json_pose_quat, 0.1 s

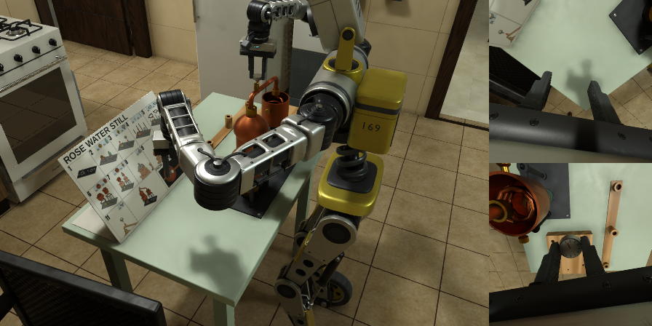R 340 -165 308, 0 2 -100, 99 13 0, 30. L 380 300 232, 0 0 -100, -90 -44 0, 54. Base. Camera -114 1033 945, 30 -72 -62, -92 -39 0
{"right": {"position": [0.340, -0.165, 0.308], "rotation": [0.009, -0.661, -0.751, -0.006], "gripper": 0.030}, "left": {"position": [0.380, 0.300, 0.232], "rotation": [0.001, -0.849, 0.528, 0.000], "gripper": 0.054}, "base": [0.000, 0.000, 0.000]}

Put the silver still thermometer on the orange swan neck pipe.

{"right": {"position": [0.345, -0.122, 0.339], "rotation": [0.011, -0.661, -0.751, -0.012], "gripper": 0.019}}
